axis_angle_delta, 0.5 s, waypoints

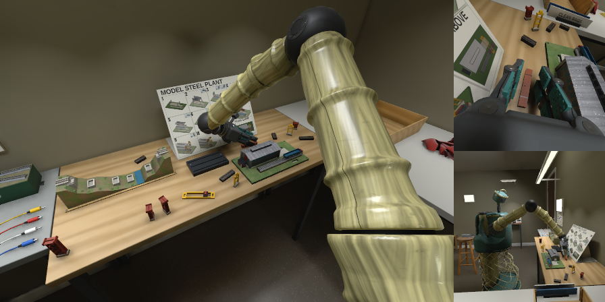R 818 -426 39, -1 -84 -54, -100 1 1, 32. Base. Head -22 38. Camera 131 -33 573, 73 -30 -61, -38 -93 0

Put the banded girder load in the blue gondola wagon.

position: 0.0 0.0 0.1; rotation: -0.34 -0.94 0.00 0.5; gripper: 0.9
base: 0.0 0.0 0.0
